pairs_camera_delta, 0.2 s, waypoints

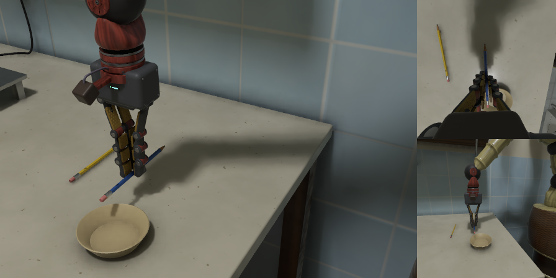R -122 41 779, 1 85 53, 87 26 -42, 6. Camera 515, -1 -85 -53

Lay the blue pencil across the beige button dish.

position x=-6 y=+29 z=-46 rotation rx=-0.6 ry=+0.0 rz=-0.1 grip=-6
